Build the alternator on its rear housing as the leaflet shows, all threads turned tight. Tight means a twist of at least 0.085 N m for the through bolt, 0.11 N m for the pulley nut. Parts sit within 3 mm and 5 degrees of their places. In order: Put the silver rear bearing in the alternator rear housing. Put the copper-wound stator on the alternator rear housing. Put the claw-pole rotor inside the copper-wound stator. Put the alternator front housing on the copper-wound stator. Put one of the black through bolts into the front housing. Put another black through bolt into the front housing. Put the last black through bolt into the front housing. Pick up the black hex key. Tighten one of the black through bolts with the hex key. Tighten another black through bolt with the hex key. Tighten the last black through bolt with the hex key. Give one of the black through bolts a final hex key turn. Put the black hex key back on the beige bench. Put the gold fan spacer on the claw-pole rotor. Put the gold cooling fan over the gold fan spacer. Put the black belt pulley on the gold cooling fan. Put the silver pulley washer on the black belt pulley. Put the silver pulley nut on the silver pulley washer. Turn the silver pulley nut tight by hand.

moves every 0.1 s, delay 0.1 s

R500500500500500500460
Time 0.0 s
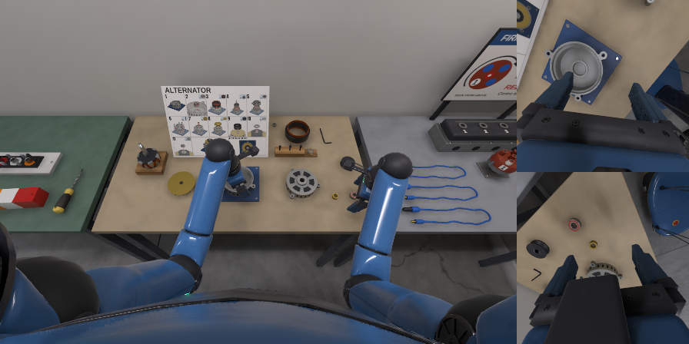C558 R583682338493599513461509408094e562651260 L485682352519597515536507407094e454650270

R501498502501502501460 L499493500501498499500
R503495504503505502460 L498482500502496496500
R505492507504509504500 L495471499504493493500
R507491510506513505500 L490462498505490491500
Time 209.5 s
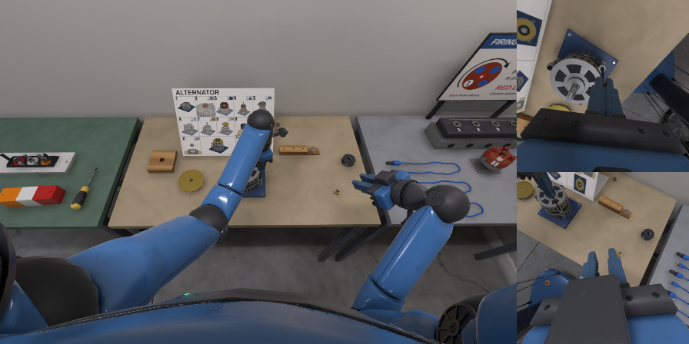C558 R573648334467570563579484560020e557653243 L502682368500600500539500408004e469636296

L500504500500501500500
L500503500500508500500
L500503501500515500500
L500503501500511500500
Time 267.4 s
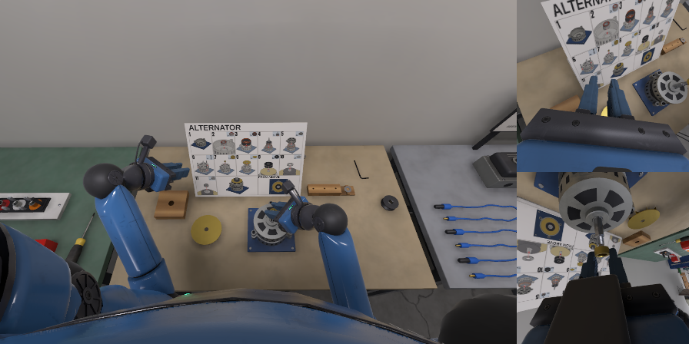C558 R510669320448574542437500422023e559652223 L444648344542570558581501441020e446653251

R500512500
R500512500
R500513499
R500512499
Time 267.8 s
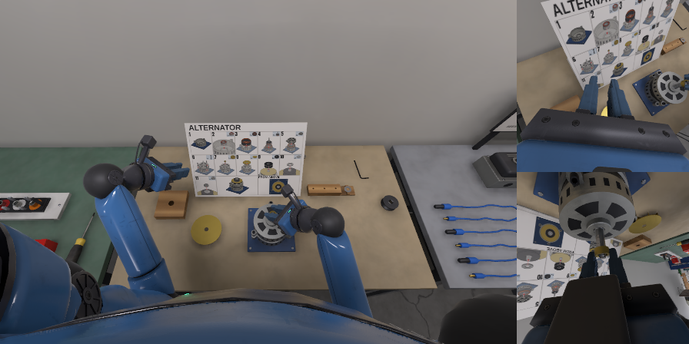C558 R510675320448574542437500422023e560651221 L444648344542570558581501441020e446653251

R501513500
R501512500
R500511499
R500510499
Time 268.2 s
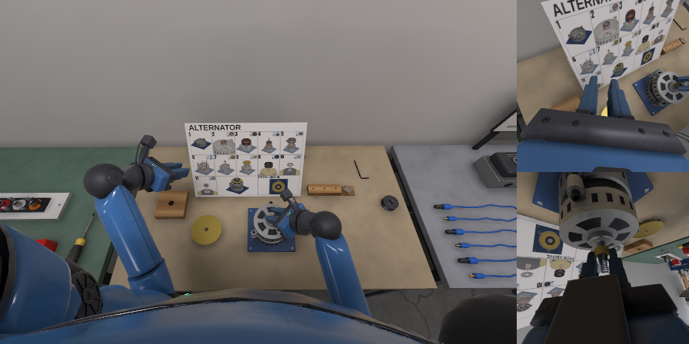C558 R510680320448574542437500422023e560651220 L444648344542570558581501441020e446653251

R501506500
hold
hold
R500501499500499500513
hold
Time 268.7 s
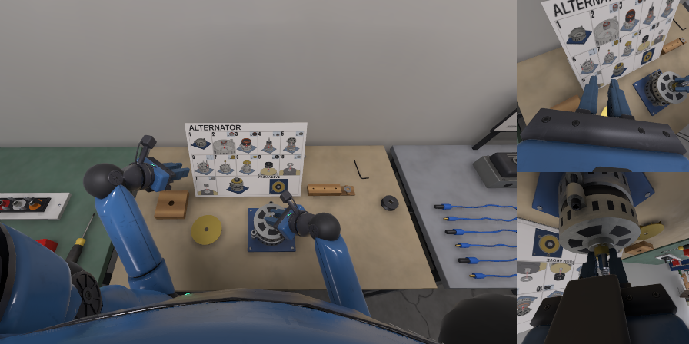C558 R510682320448574542437500422023e560651219 L444648344542570558581501441020e446653251

hold
R500500500
hold
hold
hold
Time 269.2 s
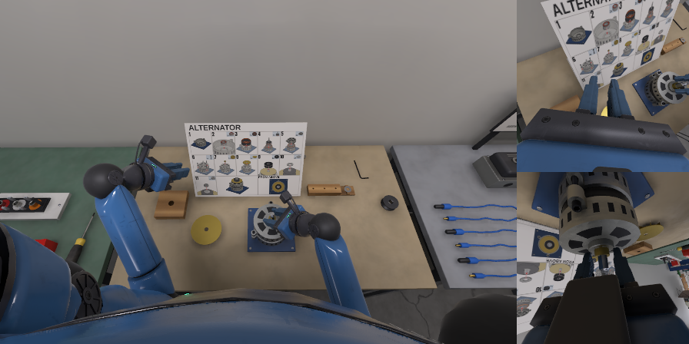C558 R510683320448574542438500422036e560651219 L444648344542570558581501441020e446653251

hold
R500499500
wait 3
R500488500 L501510498500504500480
R499475500 L503521497500508500500
R497465500500498500500 L505532495500511500500
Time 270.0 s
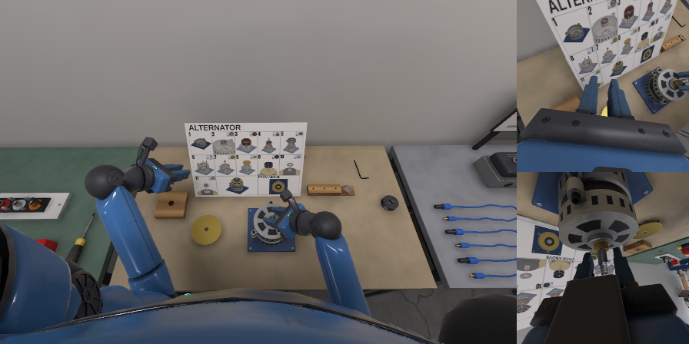C558 R510679320448574542438500422036e560651219 L444651343544570556578501437020e446653250

R493460498500495500464 L505540494500514500500
R479470493500490500500 L505544493500516500500
R464486488500485501500 L505545493500517501500
R457500485500483501500 L505546493500517501500
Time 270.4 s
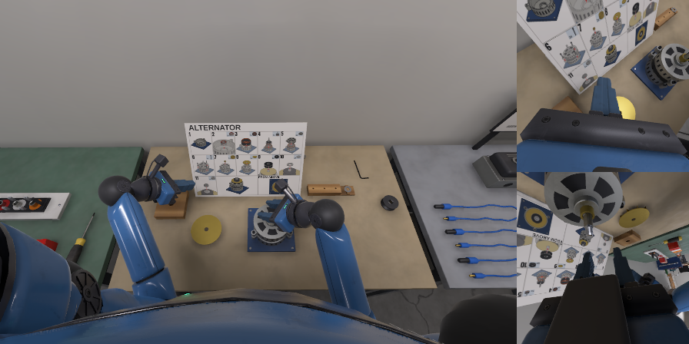C558 R503665318443574536447500415036e559652226 L447669341555570544562501422000e448653247

R455510484500482501500 L504546494500516500500
R456516484500482502500 L504546494500516500500
R458520485500482502500 L503544494500516501500
R460524485500482501500 L502538495500514501500
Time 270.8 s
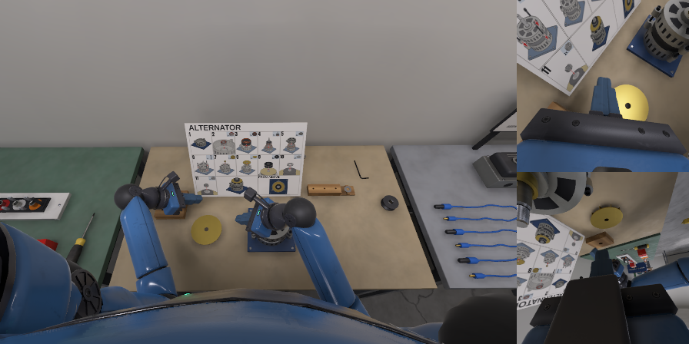C558 R481671310434573517475500403000e558653235 L449692338566570527537501407000e446653250

R461526485500482501500 L502530496500510500500
R463528485500482502500 L501519498499505500500
R465531486500482502500 L500509500
R469534487500482501500 L500503500500500501500
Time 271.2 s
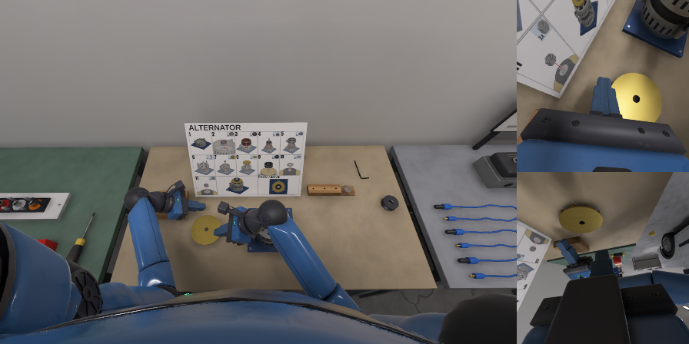C558 R466681304431572500499500400000e554653240 L449701337568570520528500404000e445653253

R473536488500483501500 L500501499
R481536492500485501500
R489532495500488501500 L500500500500500500500
R496521497500493501500
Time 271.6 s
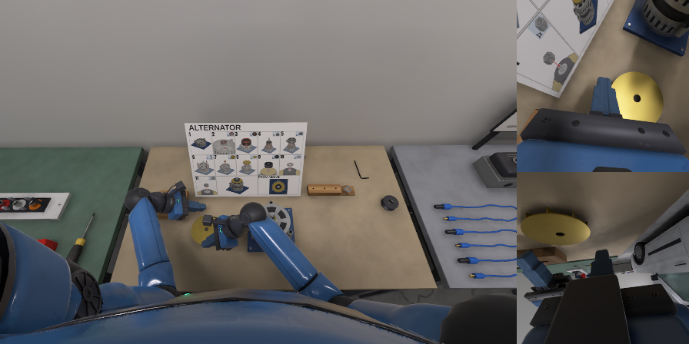C558 R456697300432571483524500403000e548652248 L449702337567571520528501404000e445653253

R500511499
R501506500
hold
hold
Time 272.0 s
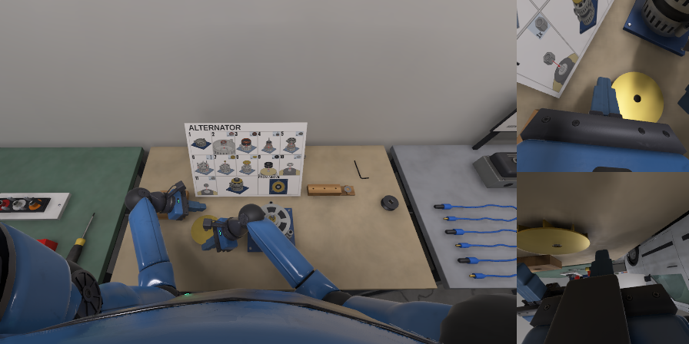C558 R455702300432571480528500404000e546652250 L449702337568571520528501404000e444653253

hold
R500504501 L500506500
R501508501500499499500 L501512500499500499500
R501508501 L501512500
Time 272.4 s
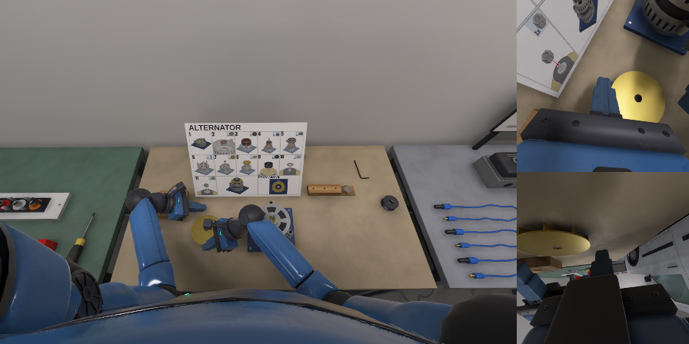C558 R455703300432571480528500404000e546652250 L450704337568571520528500404000e444653253

R501508500 L500510500
R501509500 L499509500
R500508500 L500507500
R500508500
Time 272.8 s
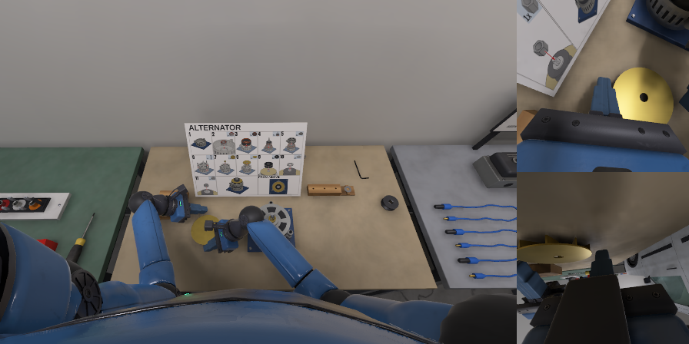C558 R455707300433571480528499404000e545652251 L450709337568570520528500404000e444653254

R500507500 L500500499
R499504503 L500500496
R498500507 L502500494
R498499507 L502500493
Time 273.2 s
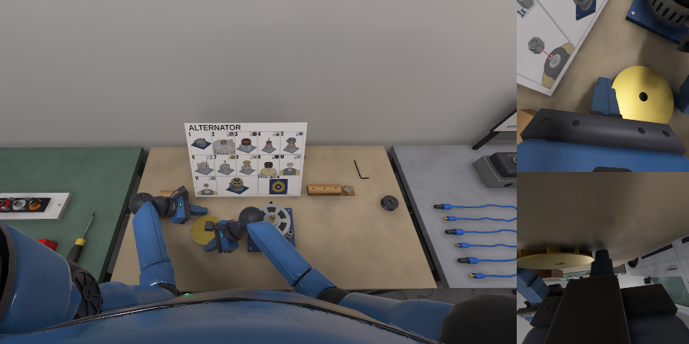C558 R455709301433571480528499404000e544652252 L450709336568571520528500404000e444653254

R498500505 L502500494
R499500505 L502500495
R498500506 L502500494
L502501493
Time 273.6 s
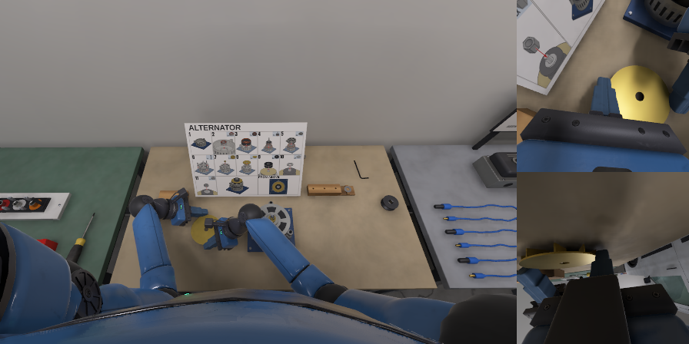C558 R455709303433571479529498404000e543651254 L450709334568571521529501404000e445653252

R498500506
L503501494
L503501494
R498499506 L503500494
R499490506 L504492494498502499500
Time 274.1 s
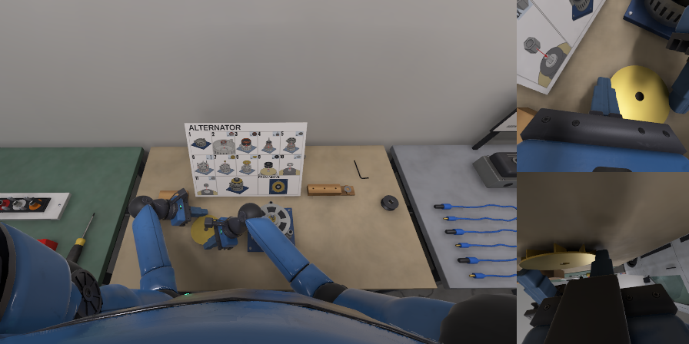C558 R455709303433571478529498404000e543651255 L450709334567571522529502404000e445653251

R499479506503502501500 L505482494
R501468506503504501500 L509471494498504499500
R504461505502505501500 L514465493498506499500
R509459505502506501500 L519463494497506499500
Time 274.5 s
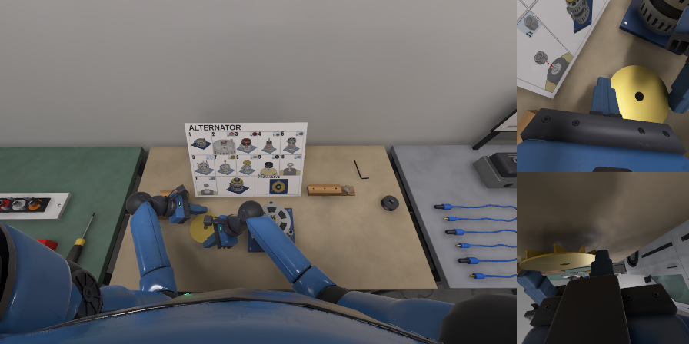C558 R456700302433571480526498404000e546652251 L452699334568571520526502403000e446653250

R514460506502506501500 L524464494497506499500
R518463507502506501500 L528466494498506499500
R522465507502507501500 L531469494498507499500
R525467506502507501500 L534472494497507498500
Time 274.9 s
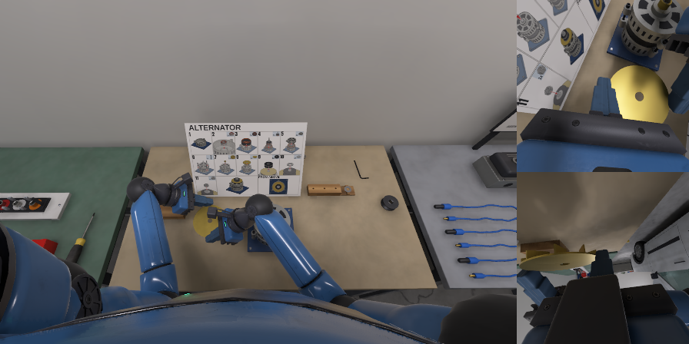C558 R462686302432572484520498402000e549653247 L460685334568571516520503402000e446653250

R527470506503506501500 L536473494497507498500
R529473506503506501500 L538475494498507499500
R531475507502506501500 L539477494498506499500
R533477507502506501500 L540479494497506498500
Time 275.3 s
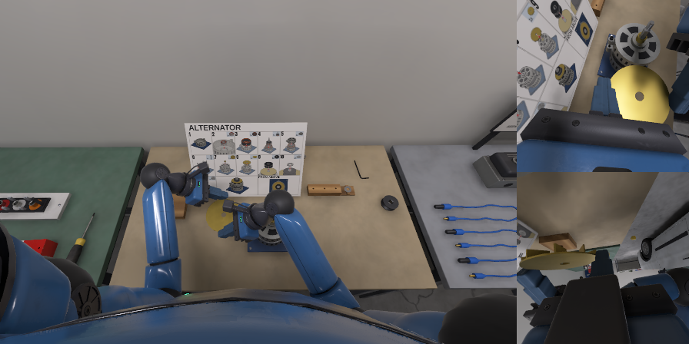C558 R474673302431572490512498401000e553653242 L475673334569571510512503401000e446653253

R534479507502506501500 L542482493497507498500
R535482507502506501500 L543485493497507499500
R536485507503507501500 L543487493497507499500
R537489507503507500500 L544491493497507499500
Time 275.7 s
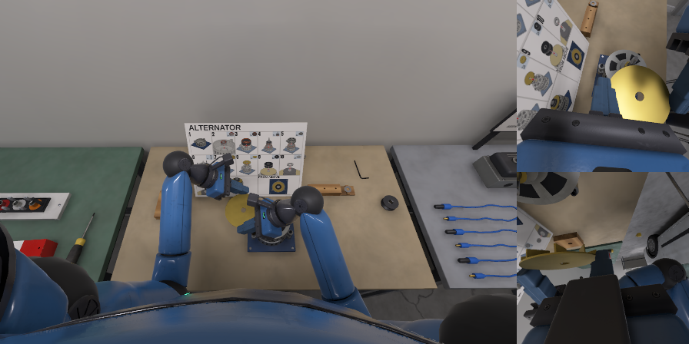C558 R489665303430571495505498400000e556653236 L493664335570571505504502400000e448653258

R537494507503506500500 L544496493498506499500
R532505507502506500500 L537507493498506499500
R523514507502506500500 L528515492497506499500
R513513506503504500500 L516515492
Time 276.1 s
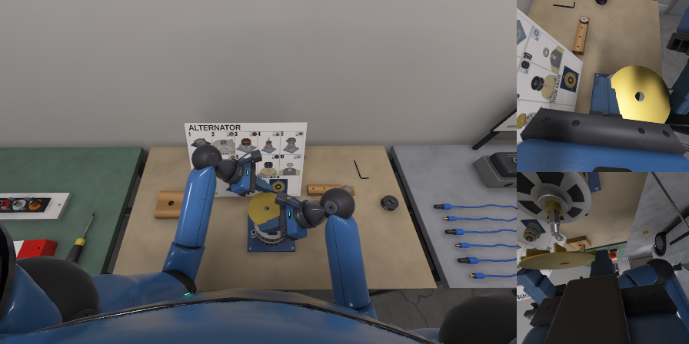C558 R505664303430571500497498400000e556653230 L510663335571571500497503400000e451652263

R504508506 L506510493
R501503507 L501506493
R500501506 L500503493497502500500
L500502493
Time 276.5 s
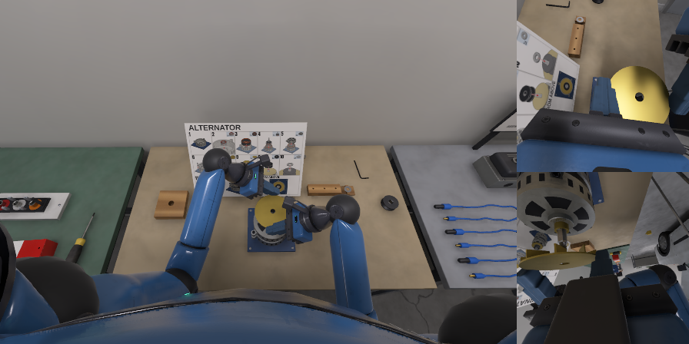C558 R508669303430571502495498400000e556652227 L515668335571570498495502400000e452652263

hold
hold
hold
R501500506501502500500 L501505493
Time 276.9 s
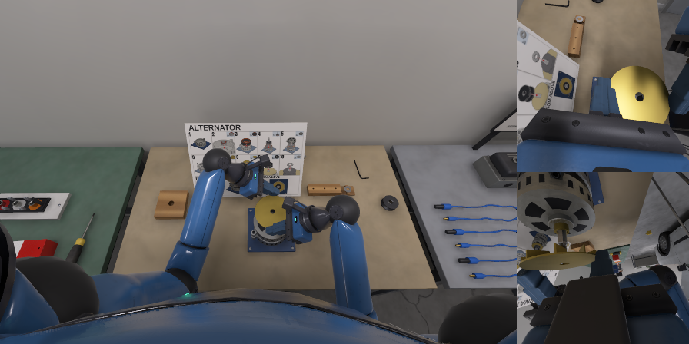C558 R508669303430571502495498400000e556652226 L514668334571571498495502400000e452652263

R502504506 L501509493496502501500
R502507507501501500500 L501511493495502501500
R501509507501501500500 L501512493
R501510507 L501513493
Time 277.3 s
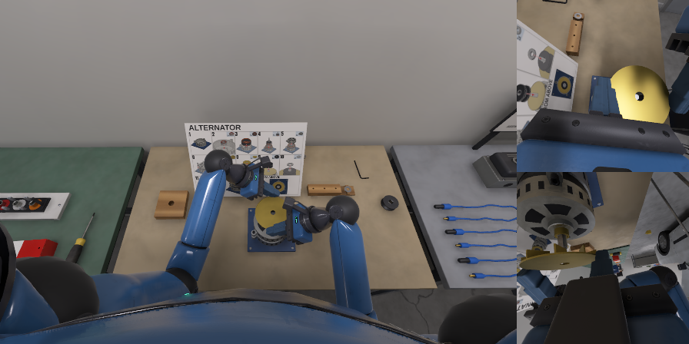C558 R508671303430571500495496400000e556652227 L515671334570571496494500400000e452652263

R501511506 L501514493497501500500
R501510506 L500513492
R500508506 L500511492
R500508506 L500511492
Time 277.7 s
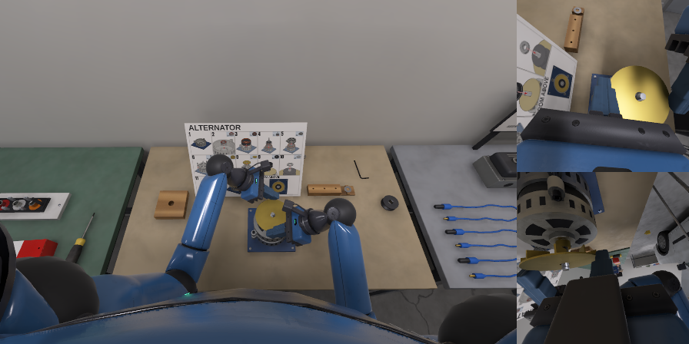C558 R508676303429571500495495400000e556652225 L515676335571571496495500400000e452652262

R501509506 L501512493
R501509507 L501512493
R501508506 L500511492
R501504506 L500507492
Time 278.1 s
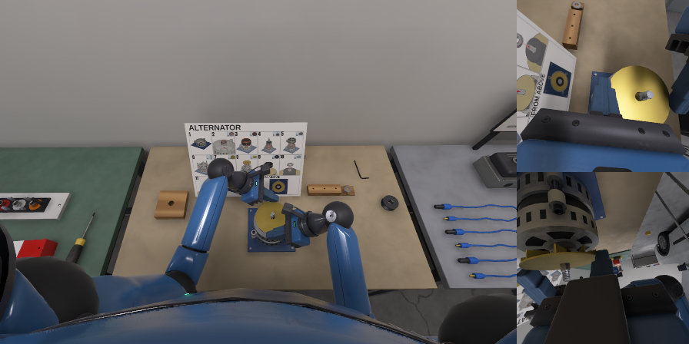C558 R508681303429571500495495400000e556652224 L515681335571571496495500400000e451652261

hold
L501502493
hold
R500499506
R500499503 L501502497
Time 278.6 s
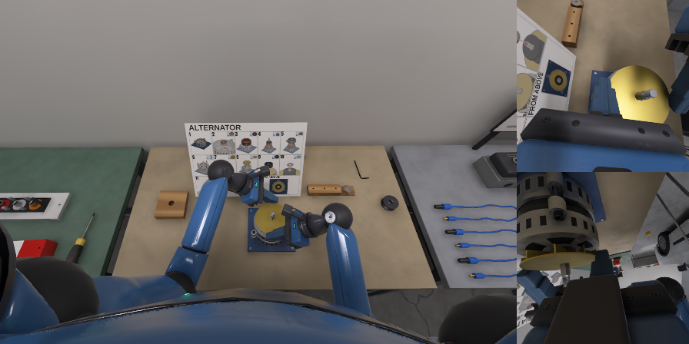C558 R508682303429571500495495400000e556652224 L515682335571571496495500400000e451652261

R500498499 L501502501
R500499494 L502502506
R500500490 L502501509
R500500492 L501499507
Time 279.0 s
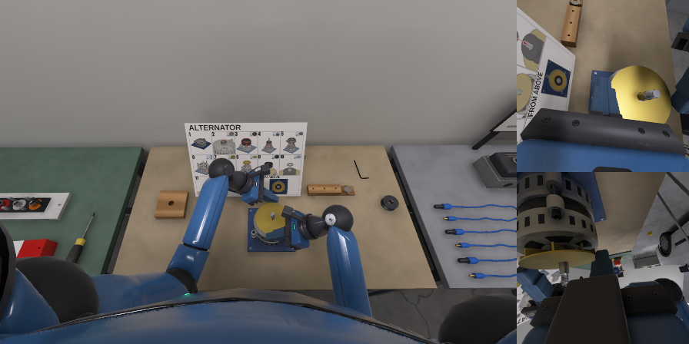C558 R508682302430571502494497400000e556652222 L515683336570571494494498400000e452652263

hold
hold
hold
R499488505500503500500 L497490500500499500500
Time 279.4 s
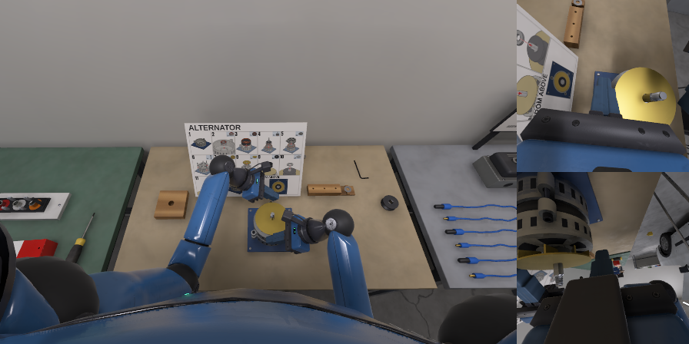C558 R508682300430571502494497400000e557651220 L515683338570571494493497400000e452651265

R501477511500506500500 L493480501500496500500
R507473521499511500500 L481476502500491500500
R514473531499516499540 L469476503500486500500
R523480536499519499540 L462477504500483500500
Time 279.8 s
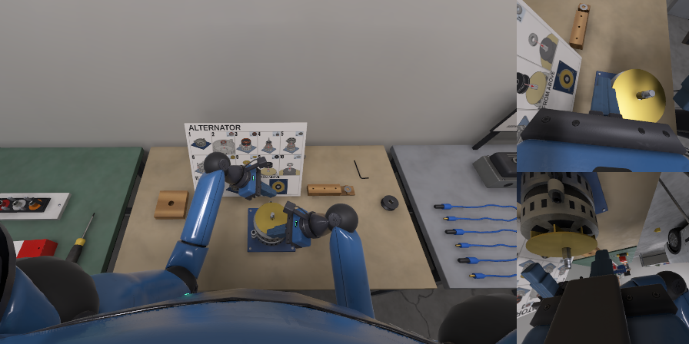C558 R509674305430571509484497401000e556652223 L511676338571571499501497400000e451652263

R531488538499519499540 L458479504500483500500
R538495538500519499540 L457481504501483501500
R542500537500519499540 L458482505501482501500
R544503534500519499540 L457482505500482500500
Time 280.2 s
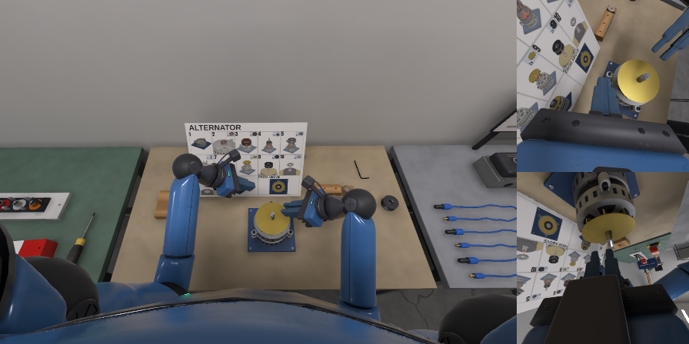C558 R525667324438572530453496412027e554653233 L491665340567571520530499405000e448653253

R546506532499519499540 L456482504500483500500
R548508530500519499530 L455483504500483501500
R549509527500518499500 L455484504500482501500
R550510524500518499500 L455484504501482500500
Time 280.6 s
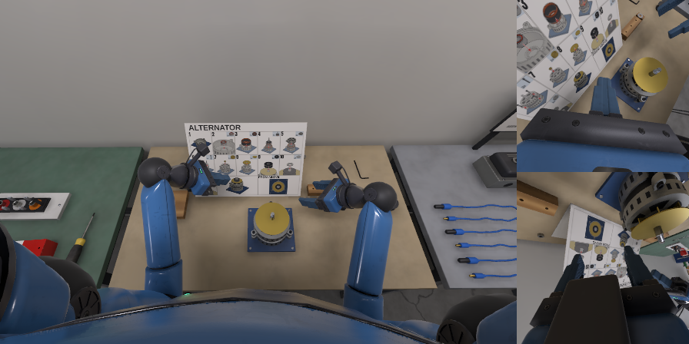C558 R543669337447573544432496426077e554653238 L473658342561571536552499415000e447653250

R552510522500518499500 L455484504501483500500
R553512519500518499500 L457485504500484501500
R553513517500518499500 L460486504500485501500
R553513514500517499500 L470490503500488501500
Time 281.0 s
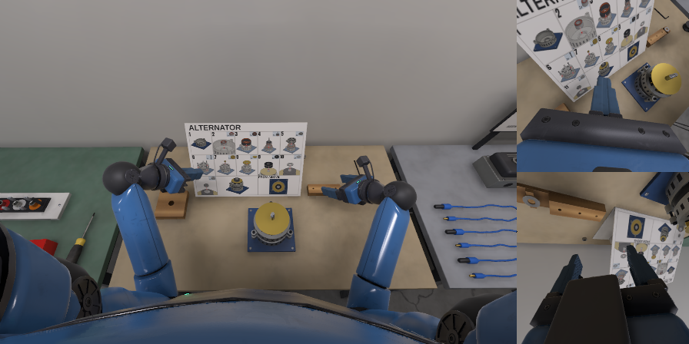C558 R566674346462573556415496447078e557653244 L453651343549571551572499431000e446653250

R554514511500517498500 L481494502500493500500
R554515508501517498500 L491497501500497500500
R554516505501517499500 L497499500
R554517502501517499500
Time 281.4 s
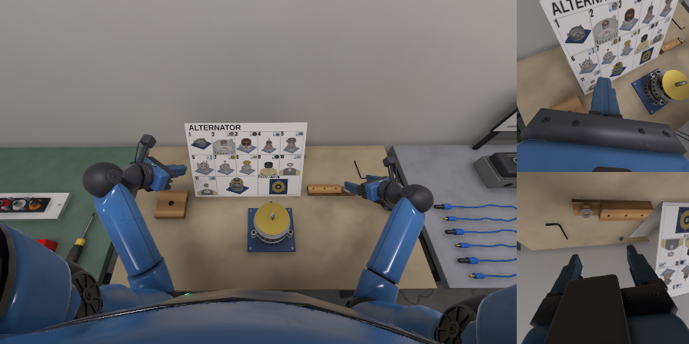C558 R590680352478573565404497471078e560653248 L444648344542571556580499440000e445653252

R554518500501517499500
R553521496500516499500
R551523493500516498500
R542526490501515498500
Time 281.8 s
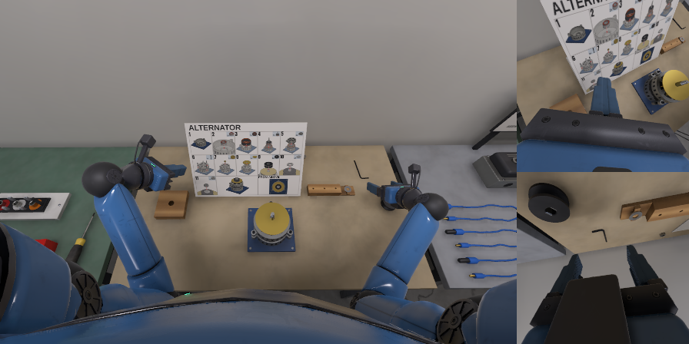C558 R614688352496573569400498496078e565652251 L444648344542571556580499440000e445653252

R532527488501513498500
R519521490500508499500
R507514495
R501507499500501499500
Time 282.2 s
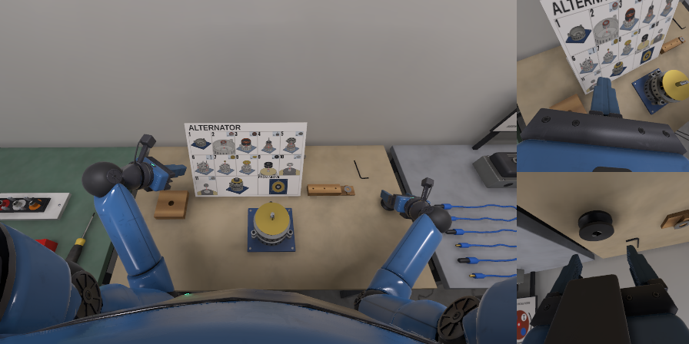C558 R628698348509572569401499514078e566652251 L444648344542571556580499440000e445653252

R500503500
hold
R500500500
hold
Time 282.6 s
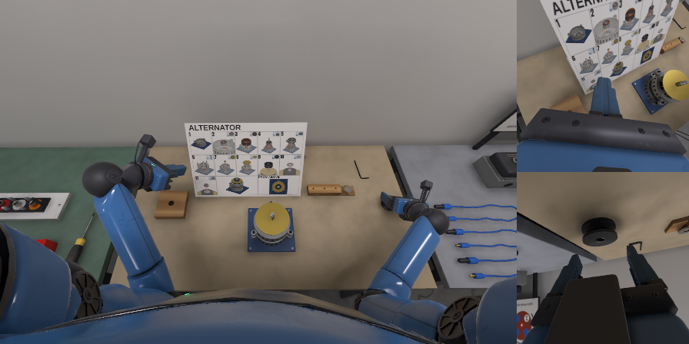C558 R629700347511572569401500515078e566652251 L444648344542571556580499440000e445653252

hold
R500501500500507501500
R501502500500514501500
R500502500500515500500
R500502499500513499500
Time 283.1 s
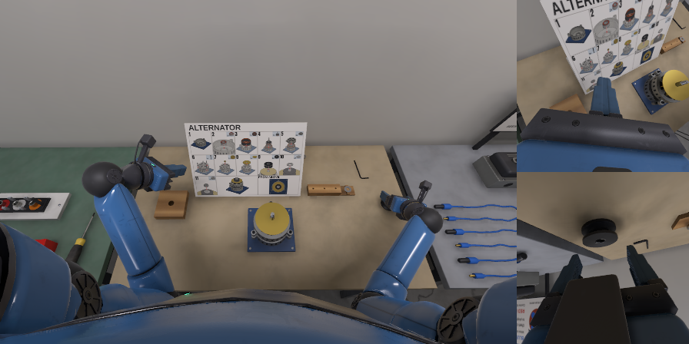C558 R629701347519572567404499528078e565652250 L444648344542571556580500440000e445653252

R500502499500511500500
R501503500500509500500
R501503500500507500500
R500503499500506500500
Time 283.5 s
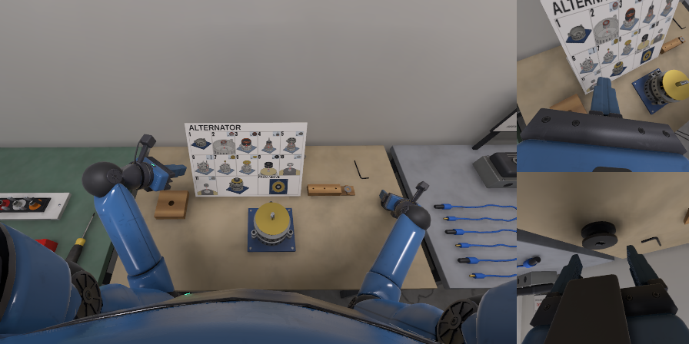C558 R630702347530572563410500543078e562652248 L444648344542571556580499440000e445653252

R500502499500504500500
R500503500499502500500
R500508500
R500513500
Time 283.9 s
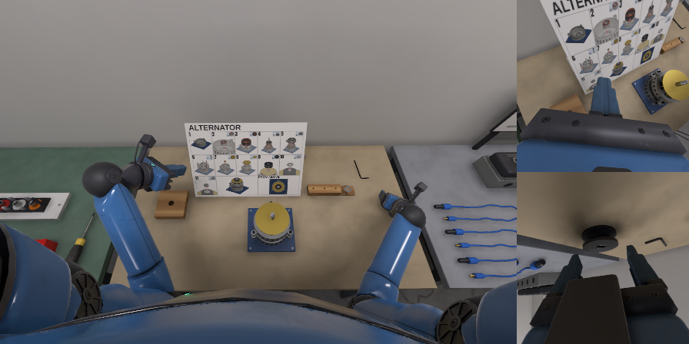C558 R630704347533572561412500548078e562652248 L444648344542571556580499440000e445653252

R500514500
R500512500
R500507499
hold
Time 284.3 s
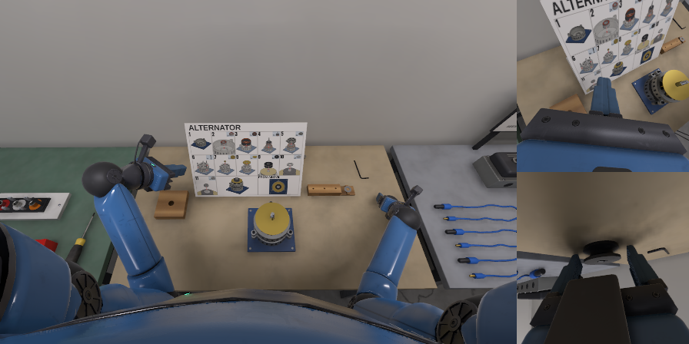C558 R629709347533572561412500548078e562652249 L444648344542571556580499440000e445653252

hold
R500500500500501500460
R500500500500501500460
R500500500500500500460
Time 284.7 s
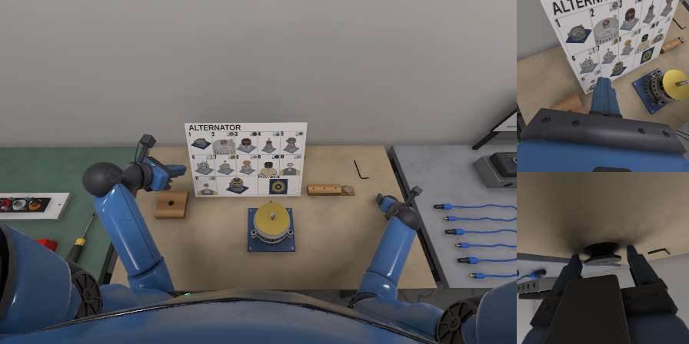C558 R630710347534572560413500549078e562652249 L444648344542571556580499440000e445653252

hold
R500499500500500500460
R500499500500500500490
R500499500500500500490
R500499500500500500490
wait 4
R500490500
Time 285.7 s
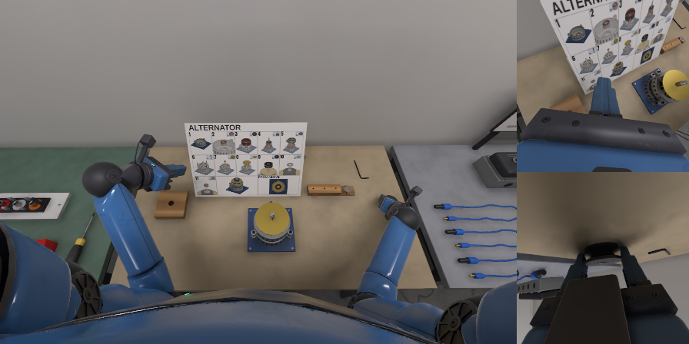C558 R630710347533572560413500549058e562652249 L444648344542571556580499440000e445653252

R500479500
R500471500
R499467499
R499469499
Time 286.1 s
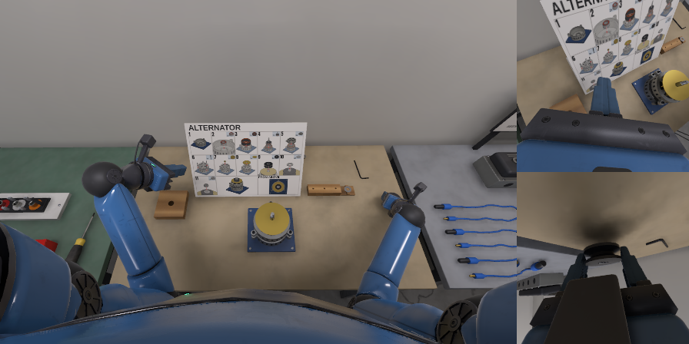C558 R630702347533573560413500549058e562652248 L444648344542571556580499440000e445653252

R500476500
R500487501
hold
R500498500
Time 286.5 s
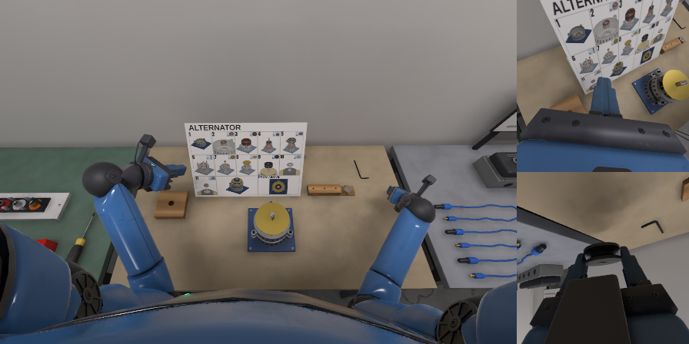C558 R629692347533573560413500549058e562652248 L444648344542571556580499440000e445653252

hold
B500499500
B503492500
B508479500
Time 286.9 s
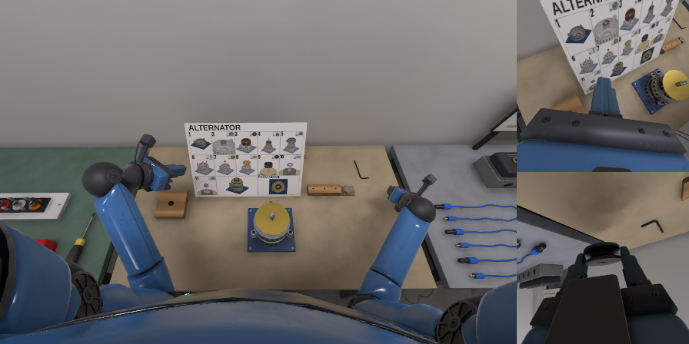C558 R630692347533573560413500549058e562652248 L444648344542571556580499440000e445653252

B513465500
R506504502 B517455500
B519449500
B519448500
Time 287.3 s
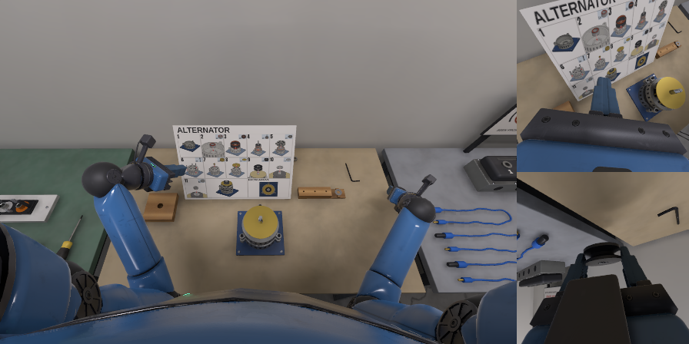C558 R630692347534572560413500549058e566653249 L444648344542571556580499440000e449653253

B517453500
B513464500
R494495498501500499500 B508477500
R494494498 B503491500
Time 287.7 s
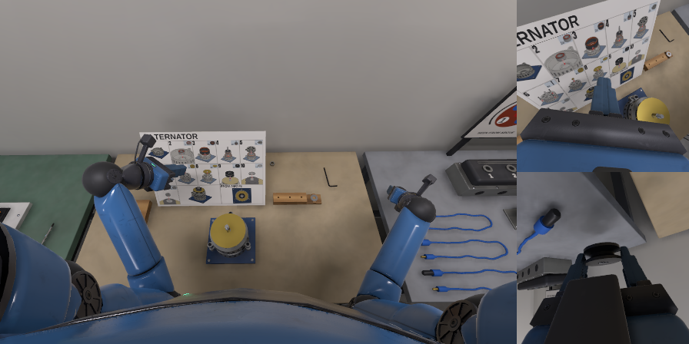C558 R628693347533573560413499549058e559652247 L443647343542572556580500440000e443653251

hold
hold
hold
hold
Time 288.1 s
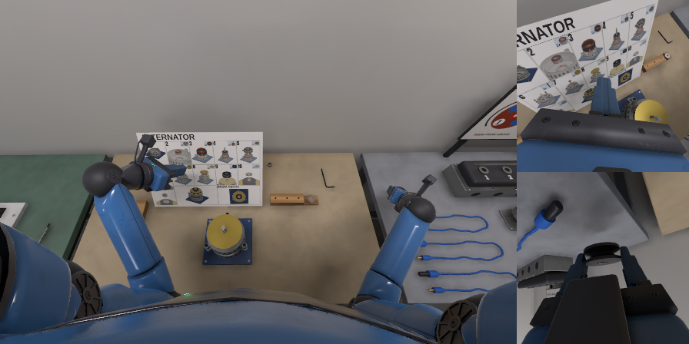C558 R630692347534572561413500549058e562653248 L444648344542571556580499440000e446653252

hold
R502501500
hold
hold
